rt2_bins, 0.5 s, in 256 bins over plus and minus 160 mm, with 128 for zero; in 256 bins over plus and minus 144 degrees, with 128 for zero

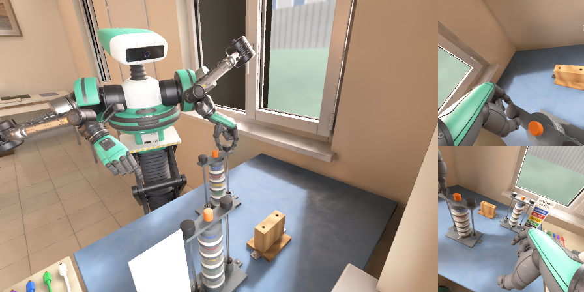R 416 -88 233, -10 31 -94, 94 34 1, 49, tips 15 3 124, 15 90 125, 6 44 75, -10 40 66, -22 39 59. L 418 239 250, -1 -1 -100, -24 -97 1, 15, tips 15 -25 125, 15 -67 125, 7 -43 74, -10 -40 65, -21 -39 59. Base. Camera 1095 -56 583, -85 33 -41, 38 92 -5

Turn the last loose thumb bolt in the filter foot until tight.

0 128 128 128 128 128 128 126 128 128 128 128 128 128 128 128 128 128 128 128 128 128 128 127 128 129 128 128 79 255 129 120 124 129 135 125 128 128 125 128 128 125 129 127 126 128 128 128
